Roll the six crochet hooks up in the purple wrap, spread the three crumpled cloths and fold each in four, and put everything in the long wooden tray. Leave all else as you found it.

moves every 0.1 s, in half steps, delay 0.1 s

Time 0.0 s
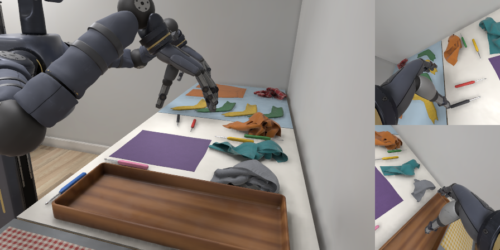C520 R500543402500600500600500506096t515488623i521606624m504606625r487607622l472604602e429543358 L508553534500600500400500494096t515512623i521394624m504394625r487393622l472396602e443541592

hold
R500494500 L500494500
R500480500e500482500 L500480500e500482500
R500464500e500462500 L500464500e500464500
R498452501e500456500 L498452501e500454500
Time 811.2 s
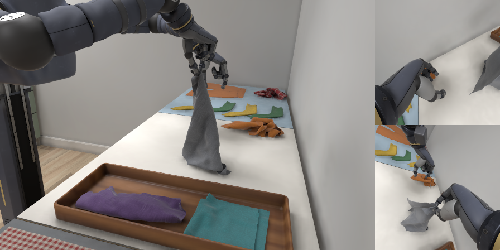C520 R509530444510599509575486564000t515539623i516554624m507545563r490543556l478542551e430509373 L526549489501598482402505521029t515484624i515423625m506457574r490460566l479461559e466499577

L500500504
hold
hold
hold
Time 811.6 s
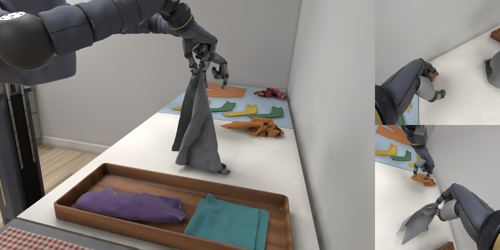C520 R509530444510599509575486564000t515539623i516554624m507545563r490543556l478542551e430510373 L526549490501598482402505521029t515484624i515423625m506457574r490460566l479461559e466499577

L500500500
hold
hold
hold
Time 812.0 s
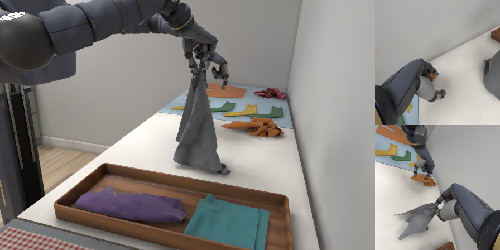C520 R509530445510599509575486564000t515539623i516554624m507545563r490543556l478542551e430510373 L526549490501598482402505521029t515484624i515423625m506457574r490460566l479461559e466499577

hold
hold
hold
hold
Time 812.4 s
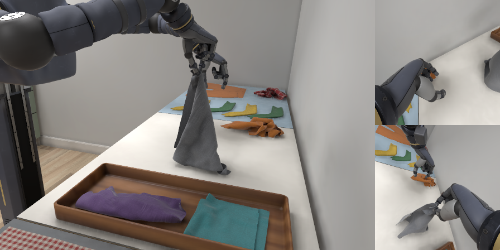C520 R509530445510599509575486564000t515539623i516554624m507545563r490543556l478542551e430510373 L526549490501598482402505521029t515484624i515423625m506457574r490460566l479461559e466499577

hold
hold
hold
hold
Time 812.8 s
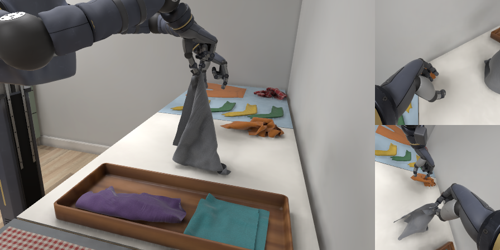C520 R509530445510599509575486564000t515539623i516554624m507545563r490543556l478542551e430510373 L526549490501598482402505521029t515484624i515423625m506457574r490460566l479461559e466499577

hold
hold
hold
hold
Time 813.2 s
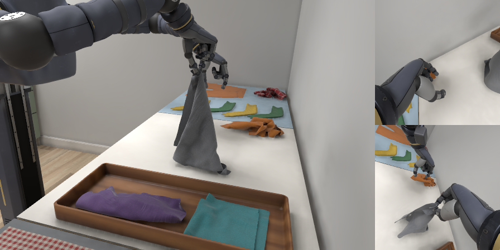C520 R509530445510599509575486564000t515539623i516554624m507545563r490543556l478542551e430510373 L526549490501598482402505521029t515484624i515423625m506457574r490460566l479461559e466499577

hold
hold
hold
hold
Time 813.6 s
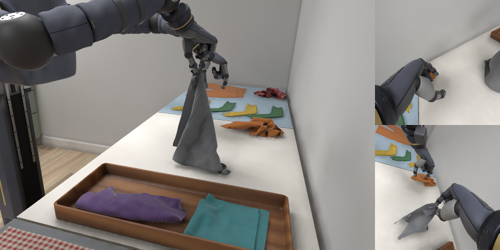C520 R509530445510599509575486564000t515539623i516554624m507545563r490543556l478542551e430510373 L526549490501598482402505521029t515484624i515423625m506457574r490460566l479461559e466499577

hold
hold
hold
hold
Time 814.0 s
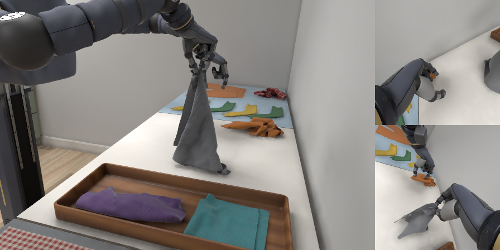C520 R509530445510599509575486564000t515539623i516554624m507545563r490543556l478542551e430510373 L526549490501598482402505521029t515484624i515423625m506457574r490460566l479461559e466499577

hold
hold
R495514483501502502500 L493508494
R491528465502504504500 L486516489502502499500
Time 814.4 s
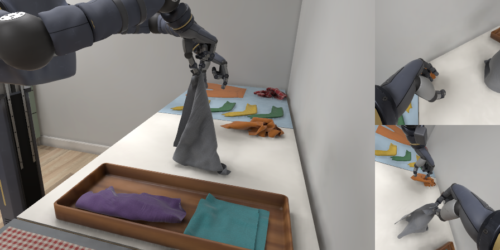C520 R508532442509599509576487564000t515539623i516554624m507545563r490543556l478542551e429510372 L525551489501598482402505521029t515484624i515423625m506457574r490460566l479461559e466500577

R490532456503504503500 L485520485
R490532458503504503500 L485522487503502501500
R490534463502504504500 L485522487503502501500
R490536467502504505500 L485520487502502499500
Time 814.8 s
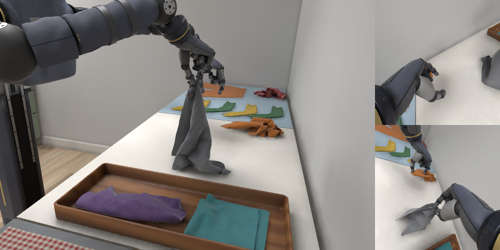C520 R506538434508599511578487561000t515539623i516554624m507545563r490543556l478542551e424515366 L522555487501599484403504523029t515484624i515423625m506457574r490460566l479461559e468501576

R492536471502504505500 L485520487502502499500
R493538470502504504500 L485520487
R492540473502504504500 L485520487502502499500
R492540473500504504500 L485520487
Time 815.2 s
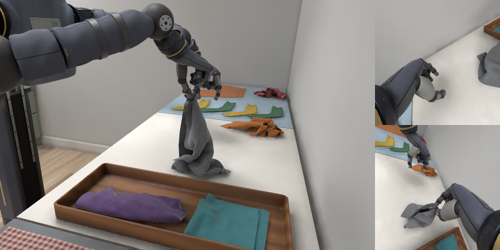C520 R504548427504599513581489558000t515539623i516554624m507545563r490543556l478542551e419519363 L518560483501599485403505524029t515484624i515423625m506457574r490460566l479461559e469503574

R493540475500504504500 L484520488503502501500
R494542476502504504500 L484520489
R493540479502504504500 L486520489502500499500
R493538479502504504500e484506489 L485520487502502499500
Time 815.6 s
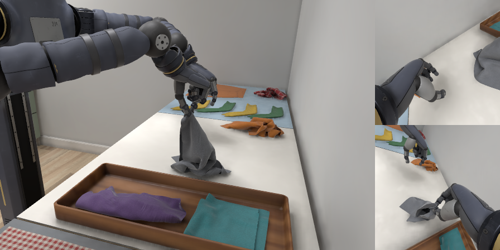C520 R503556422502599513583491556000t515539623i516554624m507545563r490543556l478542551e416523361 L515564481501599487403504525029t515484624i515423625m506457574r490460566l479461559e470506572

R495536478502504504500e485508491 L485522487502502499500
R496534480501504502500e487514495 L485522487502502499500
R494536485501504502500e487514495 L485520487503502501500
R494534485502506504500 L485520487e507502486
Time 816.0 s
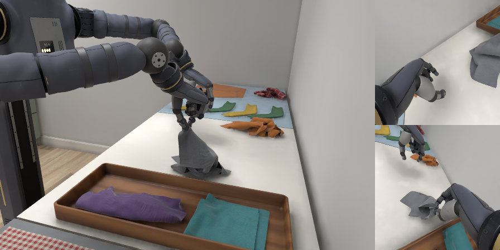C520 R502563419501599514584492553000t514539623i516554624m507545563r490543556l478542551e412525360 L513568478501599488404504527029t515484624i515423625m506457574r490460566l479461559e471508569

R494534485500506504500 L485520487502502499500
R495532485499504503500 L485518487
R496532486501504502500 L485520487502502499500
R495530489501504502500 L486520489
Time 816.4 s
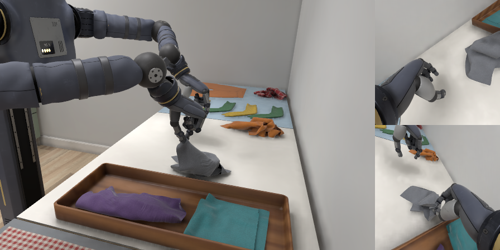C520 R500571416498599514586494550000t514539623i516554624m507545563r490543556l478542551e410528359 L509573475501599489404504528029t515484624i515423625m506457574r490460566l479461559e472509566

R497518493 L492512492502500499500
hold
hold
hold
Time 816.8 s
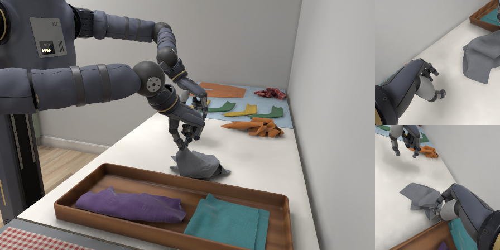C520 R500573415498599514587495549000t514539623i516554624m507545563r490543556l478542551e410529359 L508575474501600490404504528029t515484624i515423625m506457574r490460566l479461559e473510565

hold
L485508472500494496500t500497500i500502500
L473518444500488491500t501496500i501503500
L469524435500486489500t501490499i501509499m500500498r500500498l500500499e521528428
L473524440499484487500t500495500i500505500m499500500r500499500l500500501e516528427
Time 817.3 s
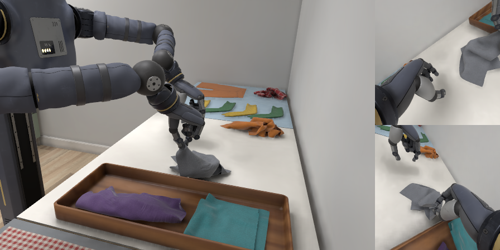C520 R500573415498599514587495549000t514539623i516554624m507545563r490543556l478542551e410529359 L505577467506599491403508523025t515481624i515425625m506457574r490460566l479461559e476514555

L477526447499484487500t500496500i500504500m500500501r500500501l500500501e511532425
L479530452500486489500t499498501i499503501r500500501e505536432
L484530459500486489500t500497500e501532438
R500500500 L486530463500486489500t500496500i500505500e498532440
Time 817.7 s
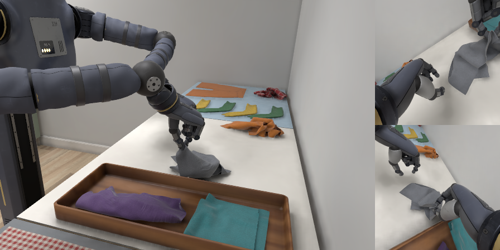C520 R500573415498599514587495549000t514539623i516554624m507545563r490543556l478542551e410529359 L501583455516598491402516511017t515475625i515431626m506457574r490460566l478461560e477522539

L487534466498488490500t500498499i500503499e494532446
L489538470499492494500t500493498i501508498m500500498r500500499l501500498
L494536476500494496500t500498500i500502500m499500500r500500499l501500500
L497532484500494496500t500496499i500505499m500500499l500500499
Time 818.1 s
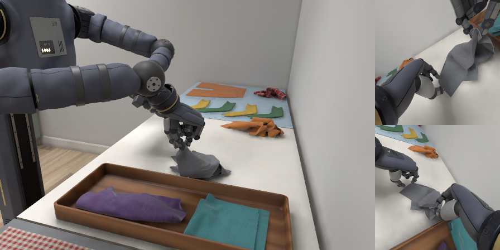C520 R500573415498599514587494549000t514539623i516554624m507545563r490543556l478542551e410529359 L498592448522597492403523503007t515469623i516438625m506457573r490460566l479461559e476528529

L499524492t501492498i501509497m500500497r500500497l500500498
L499516498499498498500t500500501i500501501m500500501r500500501l500500501
L500508500t500500501i500500501m500500501r500500501l500500501
L499506503t500495499i500504499m500500499r500500499l500500499
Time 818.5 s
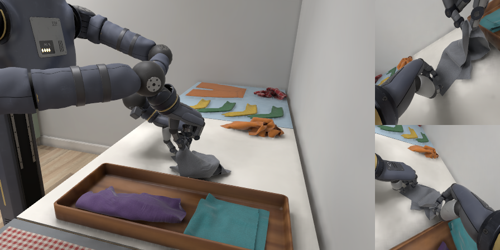C520 R500573415498599514587494549000t514539623i516554624m507545563r490543556l478542551e410529359 L498596447524597493403524501004t515467624i516440625m506457574r490460566l479461559e475531527

Lt500501500i500498500m500499501r500500501l500500501
L500502500t499503501r500500501l500500501
Lt499505502i499494502m500500502
hold
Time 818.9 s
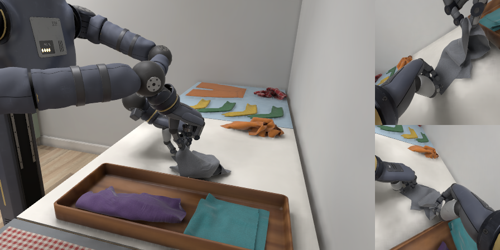C520 R500573415498599514587494549000t514539623i516554624m507545563r490543556l478542551e410529359 L498596447524597493403525501003t515466623i516439625m506456574r490460566l478461560e475531527

Lt500504501
hold
L498504501t500507501i500498500
L495504504501500502500t500508501
L492504506500502504500t500510501i499497500
L490504507501502506500t500511501i500497500
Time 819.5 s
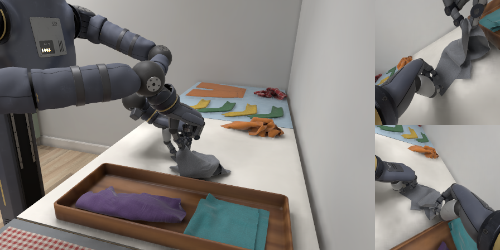C520 R500573415498599514587494549000t514539623i516554624m507545563r490543556l478542551e410529359 L498596447523597492403523501008t515469624i515436626m506457574r490460566l478461560e475531528

L489504505501502506500t500512501i500496500
L489504505500502504500t499513501i500496500
L489504505500502504500t499513501i500496500
L489504505501502506500t499512501i500497500e502494505
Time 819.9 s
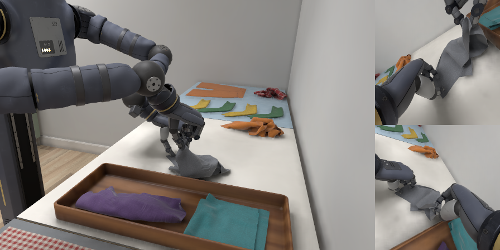C520 R500573415498599514587494549000t514539623i516554624m507545563r490543556l478542551e409529359 L496595448520598492402520502016t516475624i515432626m506457574r490460566l478461560e475531529

L490506507501502506500t499512500i500496500
L490506507502502504500t499511500
L490506507502502504500t499511500i500496500
L489506505501504506500t499510500i500497500
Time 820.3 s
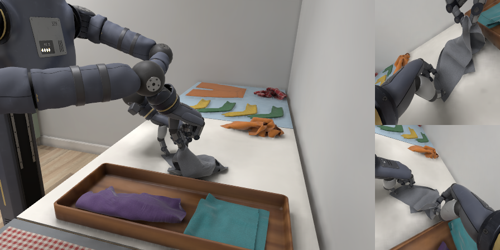C520 R500573415498599514587494549000t514539623i516554624m507545563r490543556l478542551e409529359 L494595449516598492401517504026t515483624i515428626m506457574r490460566l478461560e475530531

L489506505t499510500i500495500
L490506507502502504500
L490506507502502504500t499506500
R500500500 Lt499504500
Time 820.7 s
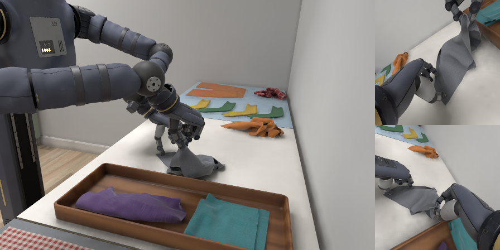C520 R500573415498599514587494549000t514539623i516554624m507545563r490543556l478542551e409529359 L491595450512599492401513506035t515489624i515423626m506457574r490460566l478461560e475530532

L496506502t499502501
Lt499500501
Lt499499501
L498506501t499499500
L496504500500510491500t499498500
L492500497501520482500t500498500i500501500
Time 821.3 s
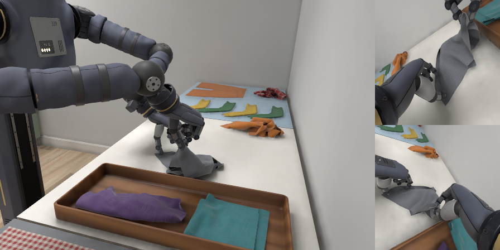C520 R500573415498599514587494549000t514539623i516554624m507545563r490543556l478542551e409529359 L490595450514599492401514509033t515487625i515423626m506457574r490460566l478461560e475530533

L492500497500526480500t500497500i500504500r500500499l501500499e503492507
L494502496499530483500t500492499i500509499m500500497r500500497l501500498
L496504495499532494500t500498500i500502500m499500500r500500499l501500500
L499504494502532504500t500498500i500498500m500500501r500500501
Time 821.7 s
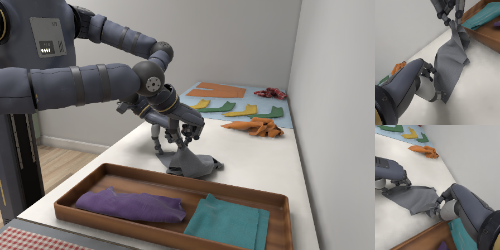C520 R500573415498599514587494549000t514539623i516554624m507545563r490543556l478542551e409529359 L489595449522597488407524526025t515482624i515428625m506457573r490460565l479461559e476528536

L502506495506530513500m500500502l500500501e508468518
L502508495508528518500
L504510494514516522500t500501500
L505512496517506523500
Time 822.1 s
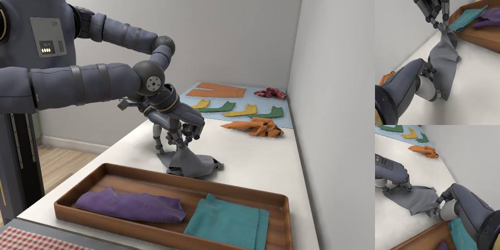C520 R500573415498599514587494549000t514539623i516554624m507545563r490543556l478542551e409529359 L489596447507599491412510547025t516480624i515425625m506457574r490460566l479461560e478521538

L504508498511502515500t499503501
hold
hold
Lt499503500
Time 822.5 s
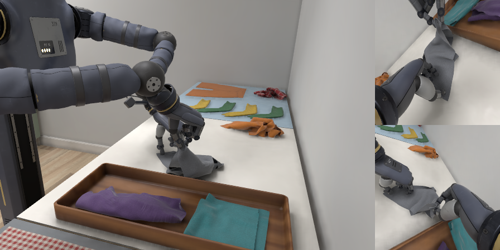C520 R500573415498599514587494549000t514539623i516554624m507545563r490543556l478542551e409529359 L489596447500600496412502548026t515481625i515425625m506457575r490460566l479461560e478519536

Li499500500
L500506500500498500500t499503500
Li499499500
hold
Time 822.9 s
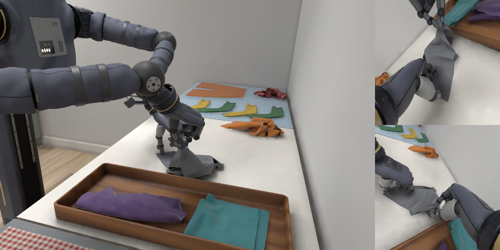C520 R500573415498599514587494549000t514539623i516554624m507545563r490543556l478542551e409529359 L489596447500600496412502548027t515482624i515424625m506457575r490460566l479461560e478519536

Lt500499500i500502500
L500504500500500500500t501492499i501508499m500500498r500500498l500500499
L502504499t501485497i502515497m500500497r500500497l500500497
L504504498t501482496i502517496m500500497l501500497
L504504498t501485497i502514497m500500497r500500497
L504502498m500500497r500500497l501499497
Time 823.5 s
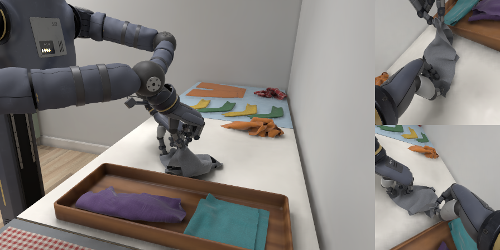C520 R500573415498599514587494549000t514539623i516554624m507545563r490543556l478542551e409529359 L490597447500600496412501548001t516465621i517441622m506457571r490460563l479461557e478519536

L504500498t500494499i500506499m500500497
L503500497t500498500i500502500m500500497r500500497
L503500497t500498500i500502500m500500497r500500497l500500498
L504500498t500500501i500500501m500500497l500500498
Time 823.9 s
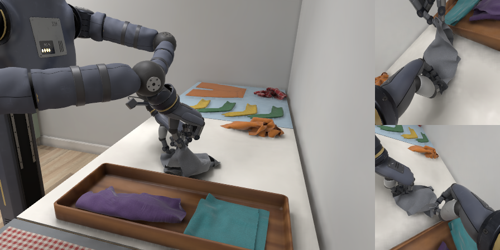C520 R500573415498599514587494549000t514539623i516554624m507545563r490543556l478542551e409529359 L491597446500600496412502548000t516462621i517445622m506457568r490460560l479460554e478519535

L505500498t500497500i500502500m500500497r500499497l500500498
L505500498t500498500i500502500l500499498
L504500498t500494499i500506499m500499498
L504500498r499499499
